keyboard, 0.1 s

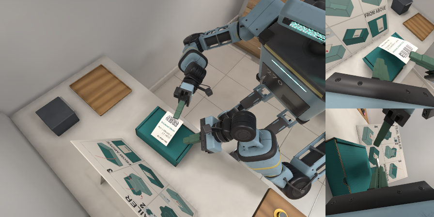R 91 661 347, -38 18 -91, -12 -98 -15, 0. L 126 662 249, -67 74 5, 6 -1 100, 0. Base. Camera 811, 5 87 50, 100 -6 0

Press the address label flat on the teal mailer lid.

R> d2 f1 s1
